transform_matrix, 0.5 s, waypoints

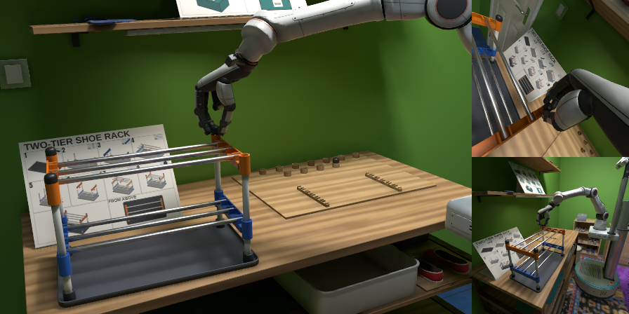R 602 590 297, 6 1 -100, 86 51 6, 15, tips 22 48 175, 34 86 178, 8 82 177, -14 61 80, -31 60 72. Base. Camera -603 1044 602, 88 -37 -29, -40 -92 -4
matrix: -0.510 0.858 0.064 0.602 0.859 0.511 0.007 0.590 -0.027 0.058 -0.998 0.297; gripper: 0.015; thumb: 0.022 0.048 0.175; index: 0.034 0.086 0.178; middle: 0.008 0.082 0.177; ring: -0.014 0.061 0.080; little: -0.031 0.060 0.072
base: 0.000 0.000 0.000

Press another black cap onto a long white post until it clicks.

matrix: -0.510 0.858 0.064 0.602 0.859 0.511 0.006 0.590 -0.027 0.058 -0.998 0.304; gripper: 0.000; thumb: 0.024 0.076 0.165; index: 0.031 0.071 0.173; middle: 0.008 0.068 0.171; ring: -0.015 0.061 0.079; little: -0.030 0.059 0.073
